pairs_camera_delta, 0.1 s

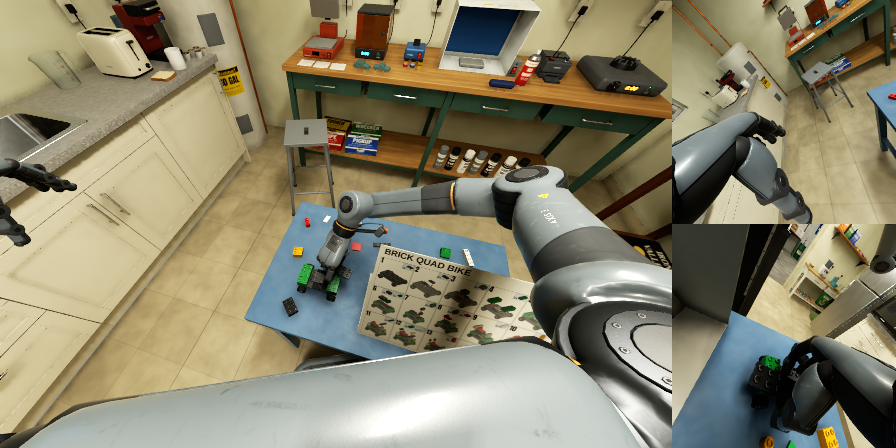R -2 137 689, 0 57 82, -61 65 -45, 14, tips 17 25 108, 26 66 109, 6 44 64, -14 43 57. L -516 -25 393, 0 57 82, 12 81 -57, 96, tips 17 13 122, 29 -106 123, 6 -107 125, -18 -107 121. Base. Head -7 55. Camera 719, 0 -58 -82

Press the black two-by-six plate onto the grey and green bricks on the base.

R: position x=-37 y=+10 z=-8 rotation rx=+0.0 ry=-4.8 rz=-6.8 grip=-14 thumb thumb_x=+2 thumb_y=+12 thumb_z=-5 index index_x=-1 index_y=-13 index_z=-6 middle middle_x=+0 middle_y=+1 middle_z=-1 ring ring_x=+0 ring_y=+0 ring_z=-1 | L: position x=+0 y=+0 z=+0 rotation rx=+0.0 ry=+0.0 rz=+0.0 | base forward=+0 left=+0 turn_left=+0.0
